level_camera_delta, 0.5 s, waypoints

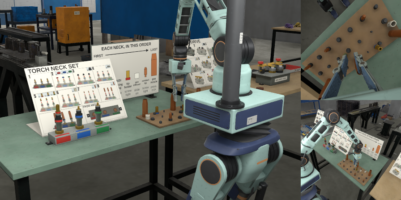R 139 498 1787, 0 100 -1, -98 0 -22, 23. Base. Camera 586, 0 28 96, 100 0 0

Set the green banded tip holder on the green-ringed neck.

R526515517501497500500 B500500500
